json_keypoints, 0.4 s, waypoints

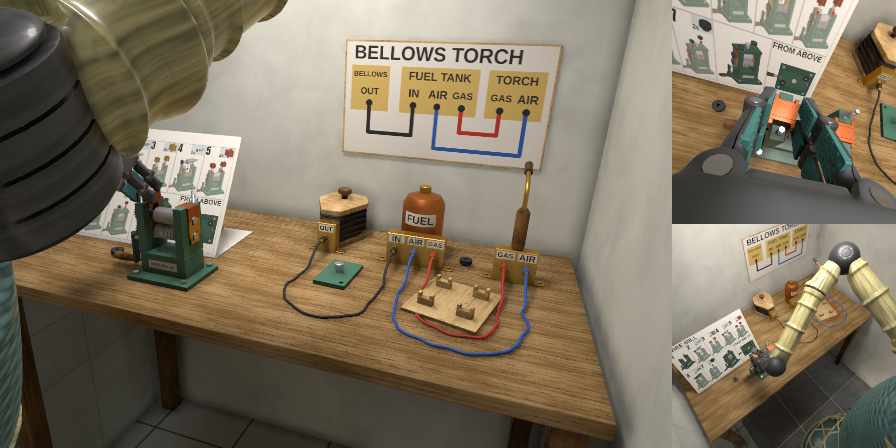R 667 113 193, 72 -6 -70, -8 -100 0, 31. Base. Camera -168 -507 474, 91 23 -34, 25 -97 3
{"arm": {"points": [581.1, 119.9, 276.7, 669.0, 138.3, 193.1, 665.1, 87.7, 193.3]}, "base": [0.0, 0.0, 0.000]}

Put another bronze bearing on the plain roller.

{"arm": {"points": [579.9, 119.6, 266.9, 668.0, 134.1, 184.0, 664.7, 92.4, 183.8]}}
